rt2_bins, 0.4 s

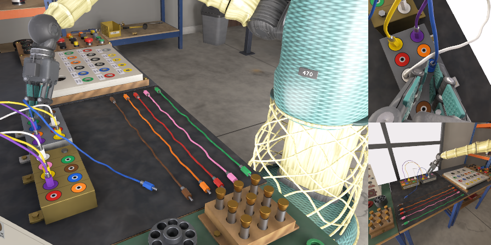R 838 -511 89, 44 27 -86, 48 -88 -2, 14. Base. Camera 1183 324 531, -66 -56 -51, -65 76 0

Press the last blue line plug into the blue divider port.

0 113 118 159 128 128 128 223 128 128 128
